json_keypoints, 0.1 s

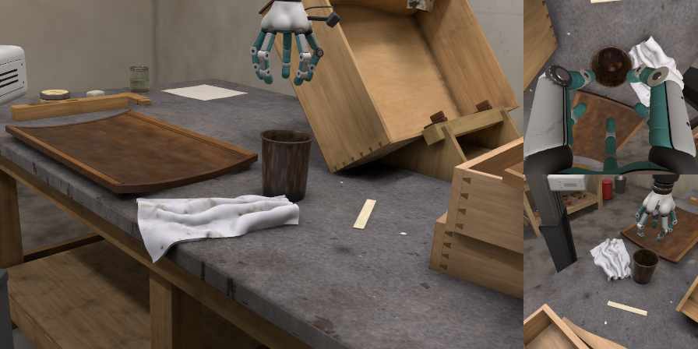R 469 -524 268, 0 -1 -100, -25 97 -1, 84, tips 0 -50 146, 48 -15 146, 29 40 147, -29 40 147, -48 -16 147. Camera -744 -503 449, 95 1 -32, 3 -100 4
{"arm": {"points": [469.7, -523.2, 388.1, 482.2, -574.4, 268.4, 456.0, -473.9, 267.8], "thumb": [0.0, -50.0, 146.4], "index": [47.7, -15.2, 146.3], "middle": [29.3, 40.2, 146.5], "ring": [-29.5, 40.4, 146.7], "little": [-47.6, -15.7, 147.0]}}

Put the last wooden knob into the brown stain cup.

{"arm": {"points": [469.9, -523.7, 390.7, 482.5, -575.2, 270.9, 456.1, -473.8, 270.4], "index": [48.2, -15.3, 146.3], "middle": [29.6, 40.5, 146.5], "ring": [-29.7, 40.4, 146.7], "little": [-48.1, -15.9, 147.0]}}
